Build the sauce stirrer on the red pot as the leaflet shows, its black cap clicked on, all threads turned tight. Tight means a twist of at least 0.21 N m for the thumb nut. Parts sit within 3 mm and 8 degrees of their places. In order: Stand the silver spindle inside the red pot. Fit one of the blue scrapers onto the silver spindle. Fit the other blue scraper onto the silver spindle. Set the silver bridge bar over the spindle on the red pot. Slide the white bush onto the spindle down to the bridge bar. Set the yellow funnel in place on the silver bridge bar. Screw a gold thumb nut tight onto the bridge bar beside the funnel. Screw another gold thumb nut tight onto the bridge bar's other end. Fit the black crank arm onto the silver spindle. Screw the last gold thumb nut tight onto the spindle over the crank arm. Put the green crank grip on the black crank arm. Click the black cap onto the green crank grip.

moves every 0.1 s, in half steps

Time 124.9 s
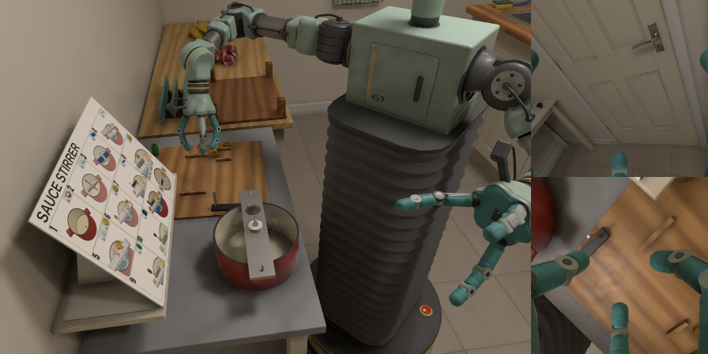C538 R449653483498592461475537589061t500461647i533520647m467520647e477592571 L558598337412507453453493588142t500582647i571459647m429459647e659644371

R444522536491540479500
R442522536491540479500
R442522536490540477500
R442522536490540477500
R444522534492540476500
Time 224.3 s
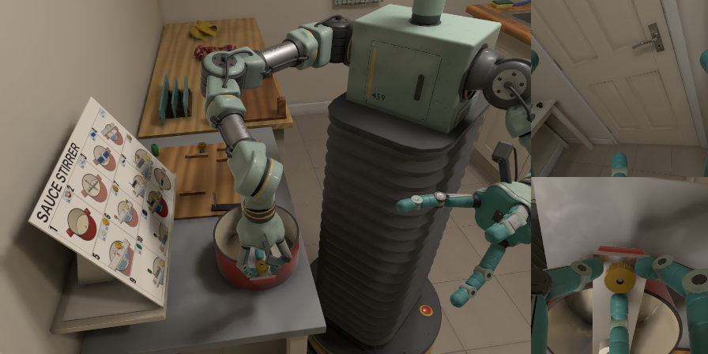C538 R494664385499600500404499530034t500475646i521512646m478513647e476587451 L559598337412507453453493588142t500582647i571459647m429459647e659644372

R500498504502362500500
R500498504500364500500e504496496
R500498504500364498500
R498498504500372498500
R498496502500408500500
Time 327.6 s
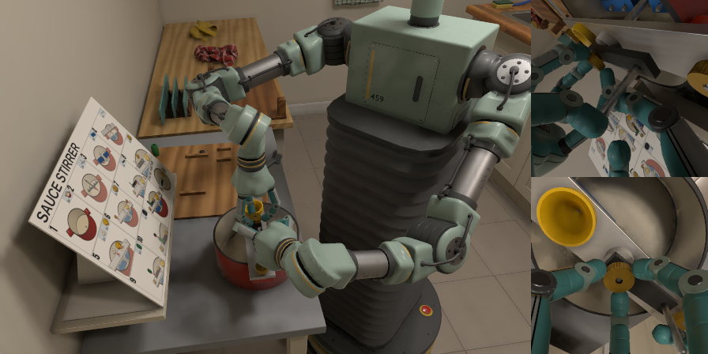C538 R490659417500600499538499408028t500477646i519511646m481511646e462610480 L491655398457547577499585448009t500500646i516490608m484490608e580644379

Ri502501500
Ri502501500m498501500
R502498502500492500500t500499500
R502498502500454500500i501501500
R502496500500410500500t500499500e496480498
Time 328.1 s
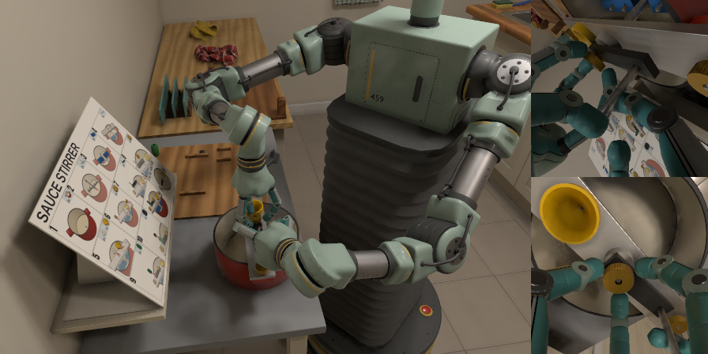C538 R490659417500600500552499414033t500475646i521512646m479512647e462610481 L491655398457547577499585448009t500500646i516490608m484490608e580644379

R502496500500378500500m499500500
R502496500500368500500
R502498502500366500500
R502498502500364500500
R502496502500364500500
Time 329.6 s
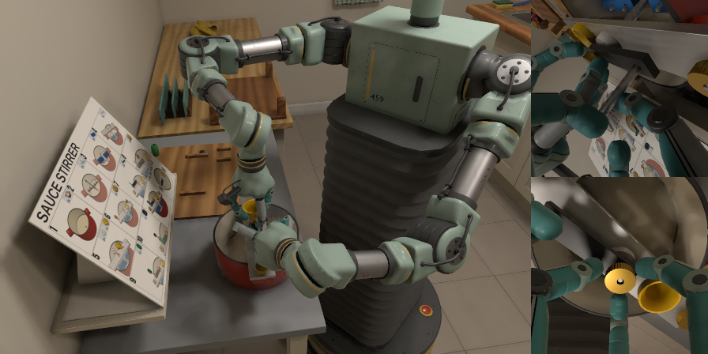C538 R490659417500600500456499590034t500475646i522512646m478512647e460586479 L491655398457547577499585448009t500500646i516490608m484490608e580644379

R502496500500364500500
R502498502500364500500
R502496502500364500500
R502496502500364500500
R502496502500364500500
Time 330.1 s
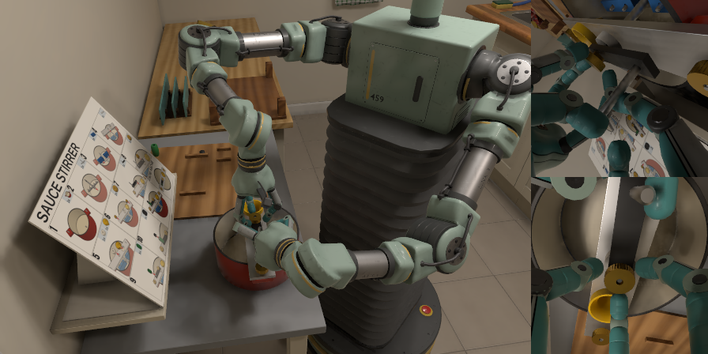C538 R490659417499600500402499518034t500475646i522512646m478512647e461580478 L491655398457547577499585448009t500500646i516490608m484490608e580644379

R502498500500364500500
R502498500500364500500
R502498500500364500500
R502498502500372500500
R502496502500410500500
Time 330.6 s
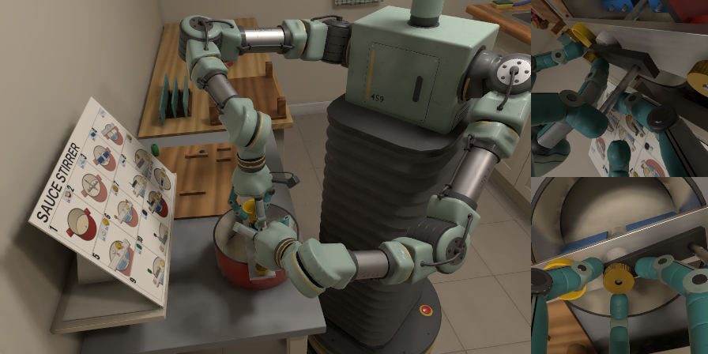C538 R490659417500600499440499420034t500475646i522512646m478512647e462575477 L491655398457547577499585448009t500500646i516490608m484490608e580644379

hold
hold
Rt500504500i497498500m504498500
Ri496498500
Rt500505500i496498500m504498500
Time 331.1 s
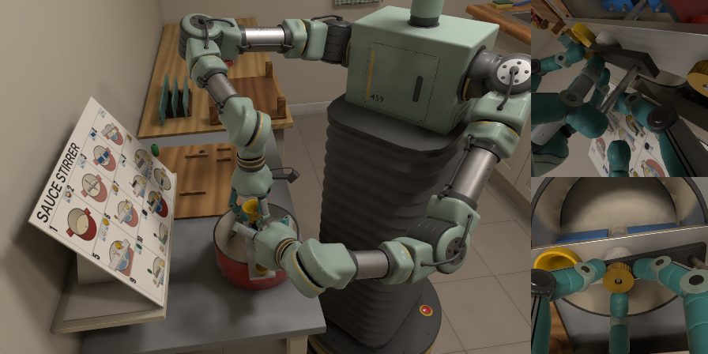C538 R490659417500600499449499414029t500478646i520511646m481511647e462574477 L491655398457547577499585448009t500500646i516490608m484490608e580644379

R504498502t500505500i496498500m505498500
Rt500499500i496498500m505497500
Rt500501500i499499500m501499500
Rt500506497i493496496m507495496
Rt500512495i488493493m513493492
Rt500510496i489494494m512493493
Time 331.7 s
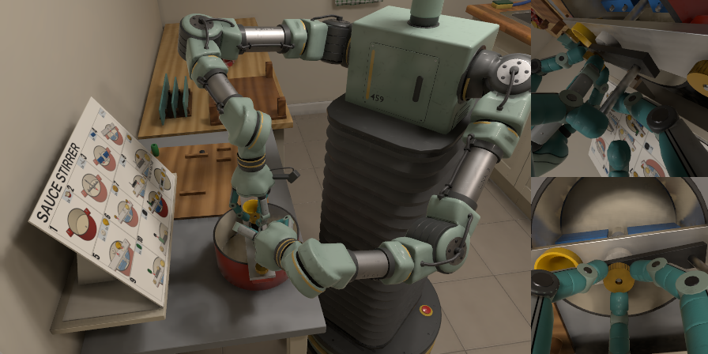C538 R490659417500600499449499414024t500480646i517510646m483510647e462574476 L491655398457547577499585448009t500500646i516490608m484490608e580644379

Rm512493494
Ri489494495
hold
Rt500510496i489493495
Ri489493494
Rm513492494
hold
R502498502m513492493
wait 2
R502498502500540500500t500512494i485491492m516491491
R502498502500582500500t500513494m516490491
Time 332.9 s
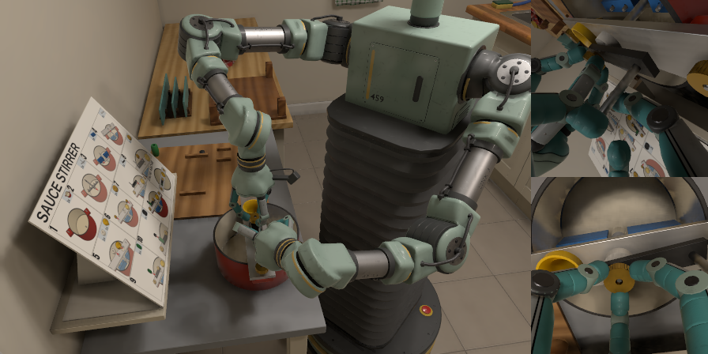C538 R490659417500600499439499421022t500481646i517509646m484510646e462574477 L491655398457547577499585448009t500500646i516490608m484490608e580644379

R502498502500614500500i484491491
R502498502500622500500
R502498502500622500500t500511495i485493492m513490492
R502498500500622500500
R502498500500622500500 Lt500501501
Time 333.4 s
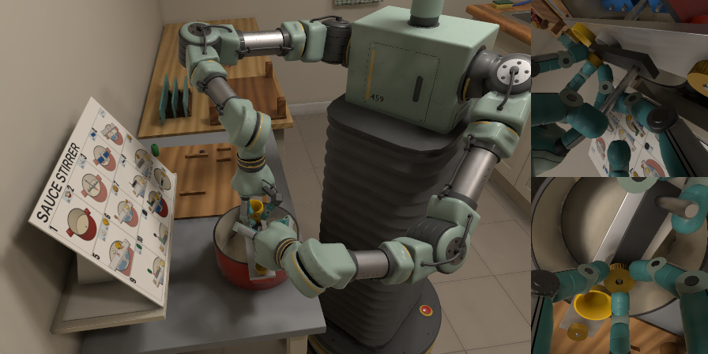C538 R490659417500600500400500490022t500481646i517509646m484510646e461579478 L491655398457547577499585448009t500500646i516490608m484490608e580644379

R502498500500624500500
R502498502500624500500
R502498502500624500500e496536502
R502498502500622500500
R502498502500622500500 Lt500499500
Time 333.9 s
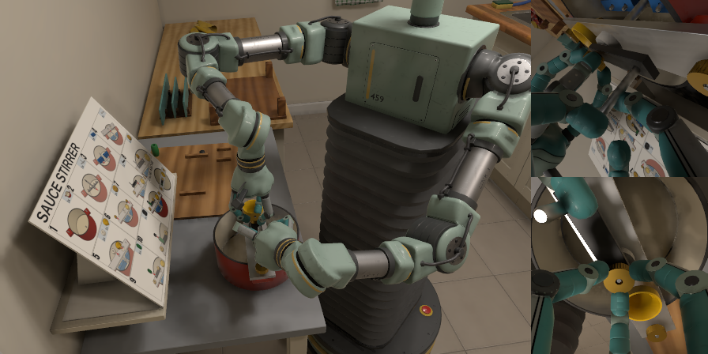C538 R490659417500600500433500574022t500481646i517509646m484510646e460585479 L491655398457547577499585448010t500501647i516490608m484490608e580643379

R504498502500622500500 Lt500499499
R504498500500624500500
R504498500502624500500
R502498500502624500500
R502498502500622500500t500513494i483492491m515488491
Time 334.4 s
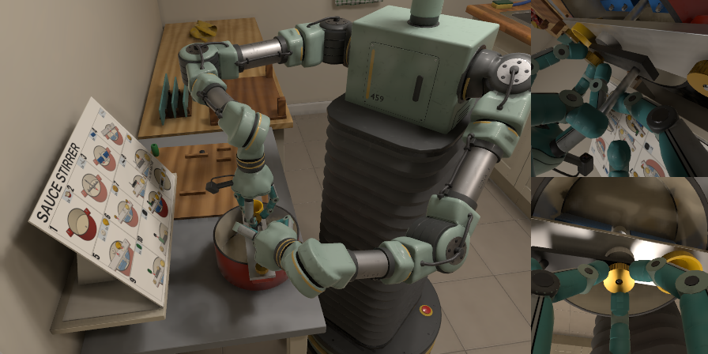C538 R490659417501600500520499598022t500481646i517509646m484510646e460591479 L491655398457547577499585448009t500500646i516490608m484490608e580644379

R502498502500616502500t500512495i485493493m513489493
R502498502500582500500
hold
hold
hold
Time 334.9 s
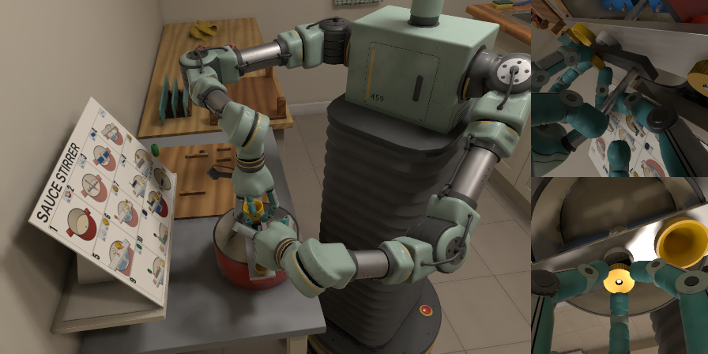C538 R490659417501600500568499574022t500481646i516509646m483510646e460595480 L491655398457547577499585448009t500500646i516490608m484490608e580643379

hold
R502498500500514502500t500516492i481490489m519486488 Lt500501501
R502498500500526502500t500517492i480489488m520486487
R504498500500536500500m521486487
R504498502500538500500i479489488
R502498502500540500500
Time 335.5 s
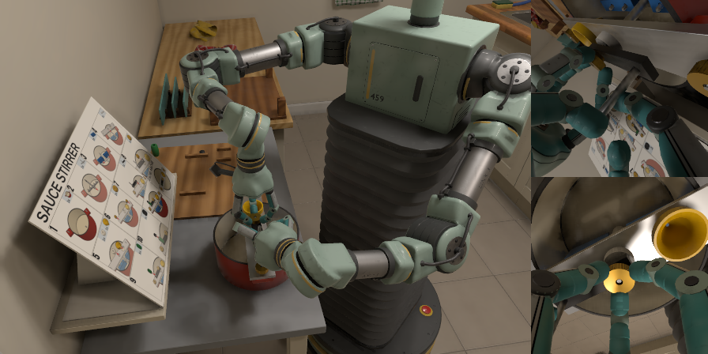C538 R490659417501600500580500560021t500481646i516509646m484510646e460596480 L491655398457547577499585448010t500501647i516490608m484490608e580643379

R502498502500540500500
R502498500500538500500 Lt500499499
R502498502500538500500
R502498502500538500500t500519490i476488485m522484484
R502498502500540500500t500521489i474487483m525482482
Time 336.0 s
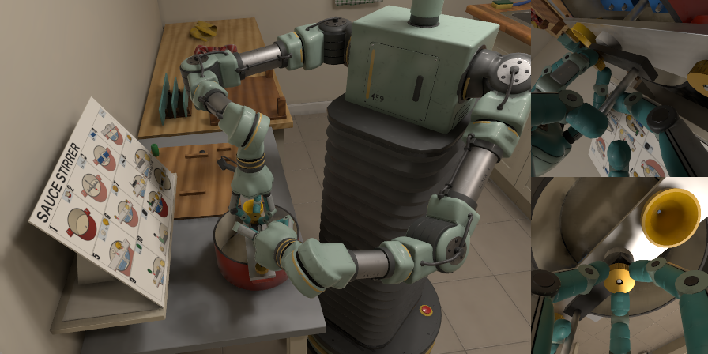C538 R490659417501600500593499537021t500481646i516509646m484510646e460598481 L491655398457547577499585448009t500500647i516490608m484490608e580643379

R502498500500540500500t500522488i473486482m526481481
R502496500500540500500
R502496500500538500500i472487482m525481481
R502496500500538500500
R502496502500538500500
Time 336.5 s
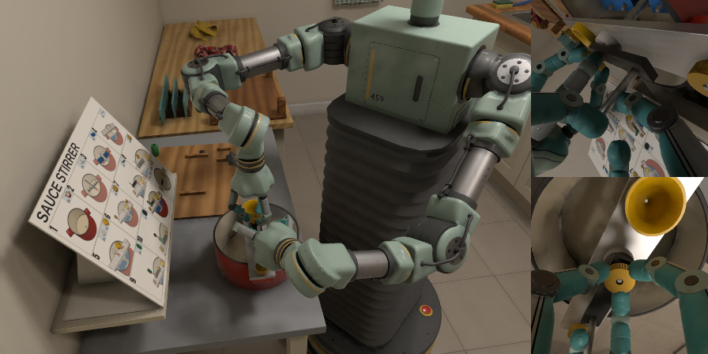C538 R490659417501600500600499506021t500482646i517508646m485510646e460601481 L491655398457547577499585448009t500500647i516490608m484490608e580643379

R502496502500540500500
R502496502500540500500
R502498502500538502500
R502496502500530502500i471489481m523479481
R502498502500500500500
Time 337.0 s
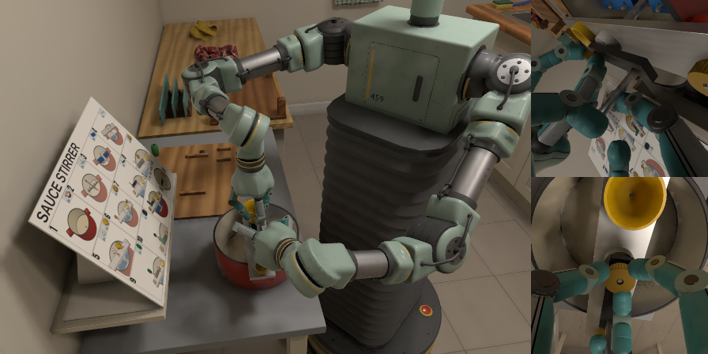C538 R490659417500600500598500478021t500482646i518507646m486511646e460603481 L491655398457547577499585448009t500500647i516490608m484490608e580643379

hold
Ri470490481m522477481
hold
hold
R502496500500502500500
R502496500500512500500
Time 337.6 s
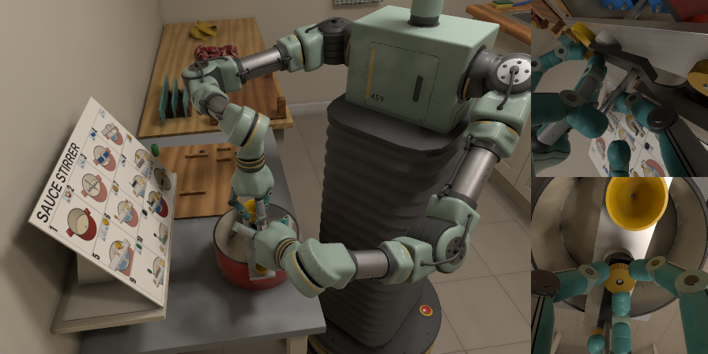C538 R490659417501600500599499483021t500482646i517508646m485510646e460602481 L491655398457547577499585448009t500500647i516490608m484490608e580643379

R502496500500522500500i470490481
R502498502500530500500
R502498502500530500500 Lt500499500
R502496502500522500500i469491481m522477481
hold
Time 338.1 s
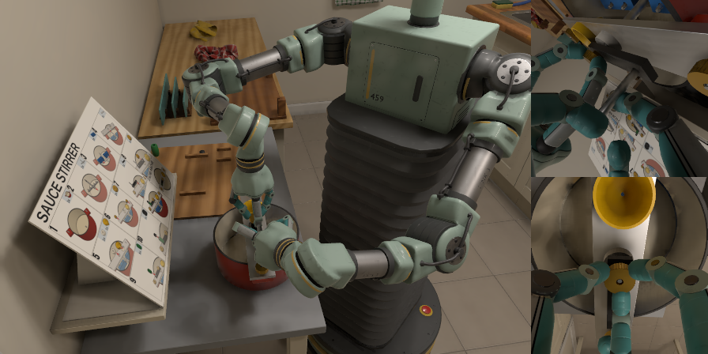C538 R490659417501600500595499467021t500482646i517508646m485511646e460604481 L491655398457547577499585448009t500500647i516490608m484490608e580643379

hold
hold
Rt500517492i476493487m519485487
Rt500506498i491498497m506493497
Rt500499500i501500500m499500500
Rt500498500i501501500m498500500
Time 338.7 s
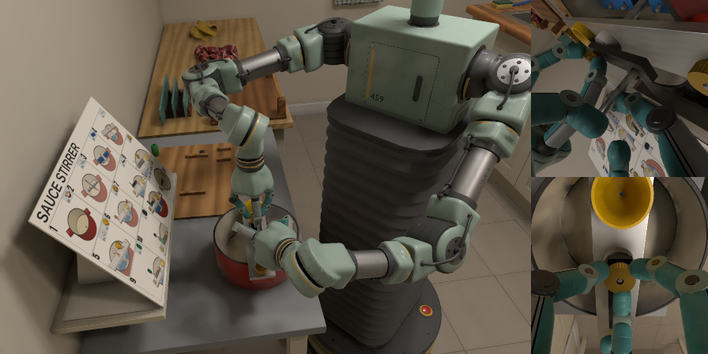C538 R490659417501600500594499465023t500481646i519508646m485512646e460604481 L491655398457547577499585448009t500500647i516490608m484490608e580643379

Rt500497500i502502500m497500500
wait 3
Lt500501500
L502496502
hold
hold
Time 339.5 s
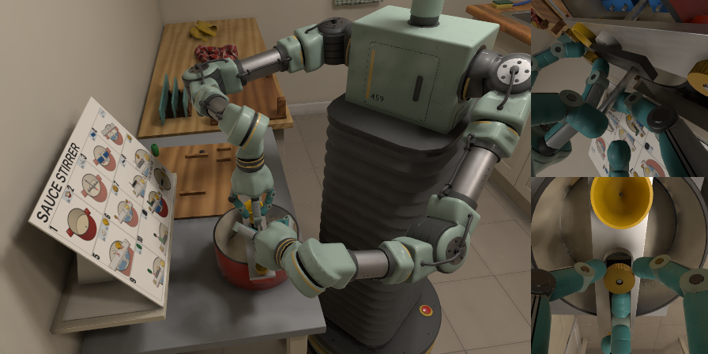C538 R490659417501600500593499464029t500478646i520510646m482512646e460604481 L491655398457547577499585448009t500500647i516490608m484490608e580643379

R502484500 L498496498
R500470504500500502500t500499499i501501499m499501499 L495496492
R489456519503500508500 L495494484
R475456540505500516500t500498500i501501500m497501500 L498490476
R452468567508500526500t500498501i501502501 L504484466
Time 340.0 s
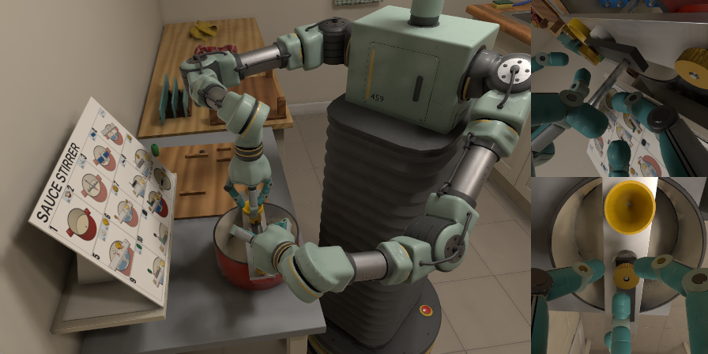C538 R487653421495600502593505464032t500476646i521511646m480513646e459599482 L490654395457547577499585448009t500500647i516490608m484490608e579641378

R438484588508500534500t500498501i501502501m497500501 L509476455
R427494603510500537500 L517466447
R425498607513500539500t500499500 L522458440
R423498607513500541500 L530446432
R423498605513500541500 L533436428
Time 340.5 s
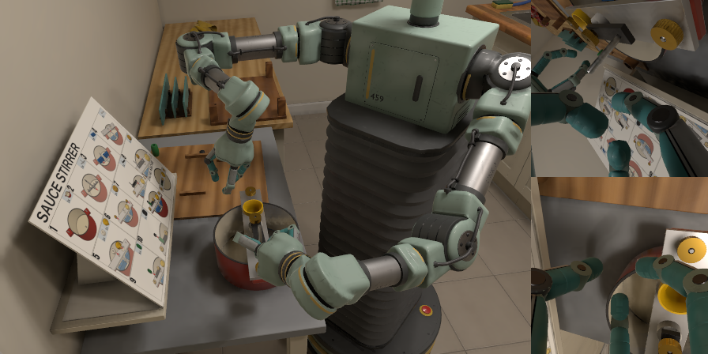C538 R471652441470595508589531466035t500474646i522512646m478513647e455590497 L493648384457547577499585448009t500500647i516490608m484490608e579634372

R423498605513500541500 L537428423
R425500607513500539500e497468572 L537428425
R423502607510500533500e501474580 L534436436
R423504607508502528500e505464584 L527452452
R421508605505502520500e510462594 L516470473
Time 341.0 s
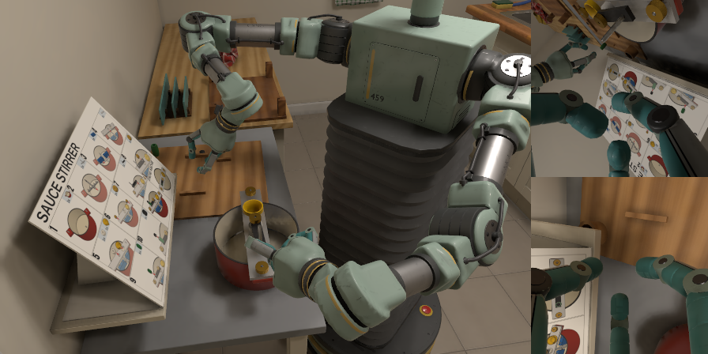C538 R451652467445582516576557469035t500474646i522512646m478513647e455583516 L500633368457547577499585448009t500500647i516490608m484490608e581621364

R423512605e517466603
R423518605502500502500e524494619
R423520605500500494500e533518636
R421524605495500484500e545542643
R421528605492500476500e553550637
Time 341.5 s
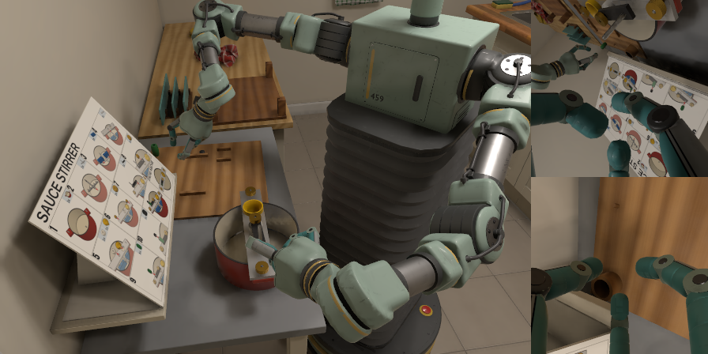C538 R433657490447584515578555469035t500474646i522512646m478513647e461582544 L500632367457547577499585448009t500500647i516490608m484490608e581619363

R421530605490500471500e552552615
R421530603490500467500
R419532604490500467500
R419532604490500465500
R419532604490500465500
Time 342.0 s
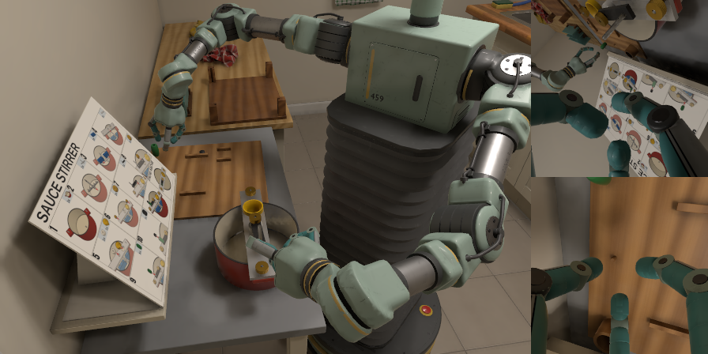C538 R415666512471595509589530465035t500474646i522512646m478513647e471590563 L500632367457547577499585448009t500500647i516490608m484490608e581619363

R420532601490500465500
R426530595490500469500
R432526589490500473500
R445526574492500474500
R461532551493500478500
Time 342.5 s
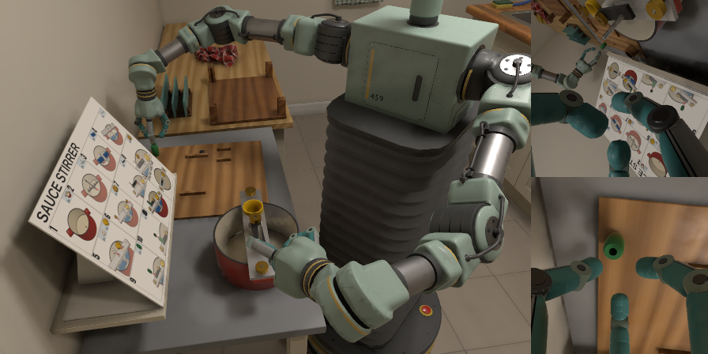C538 R400674532495600502593505464035t500474646i522512646m478513647e467591557 L500633367457547577499585448009t500500647i516490608m484490608e581619363

R478532528495500484500
R493520512
R500506504
hold
hold
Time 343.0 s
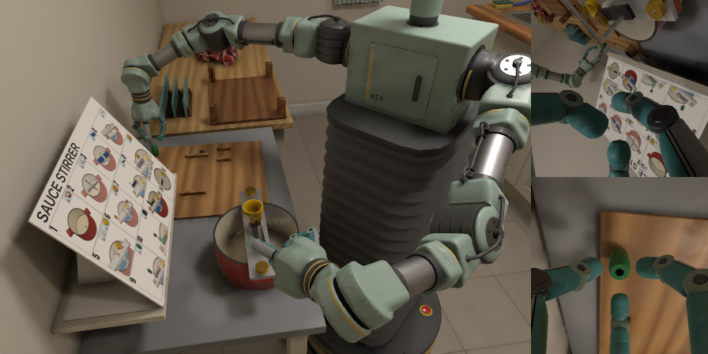C538 R398678534500600500593500464035t500474646i522512646m478513647e463593549 L500633367457547577499585448009t500500647i516490608m484490608e581619363

hold
hold
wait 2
R506494500
hold
hold
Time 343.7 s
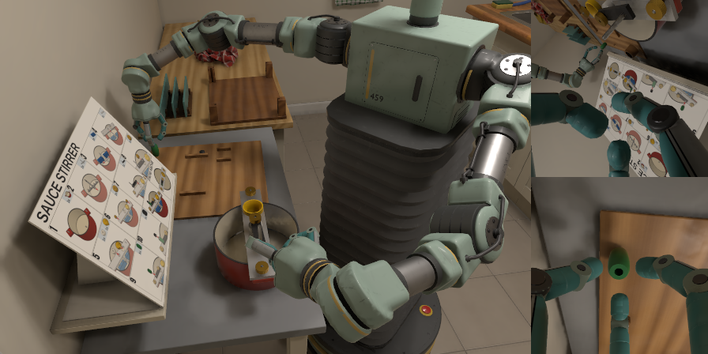C538 R399677534500600500593500464035t500474646i522512646m478513647e463593550 L500632367457547577499585448009t500500647i516490608m484490608e581619363

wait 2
R502500498
R502504496
R502508496500498500500
R504510498
R504510500
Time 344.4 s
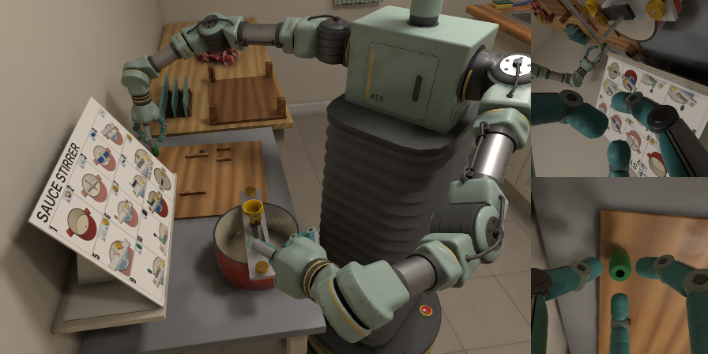C538 R398679533500600500593500464035t500474646i522512646m478513647e463593548 L500633367457547577499585448009t500500647i516490608m484490608e581619363

R504508500
R504508500
R504508500
R504508500
R504508500
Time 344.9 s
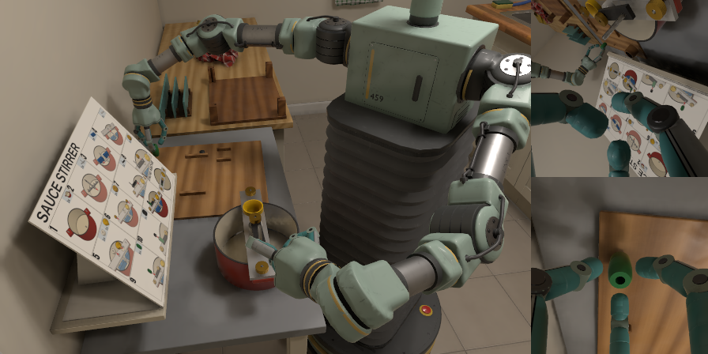C538 R398682533500600500594500465035t500474646i522512646m478513647e462595547 L500633367457547577499585448009t500500647i516490608m484490608e581619363

R504510500
R504508500
R504506500
hold
hold
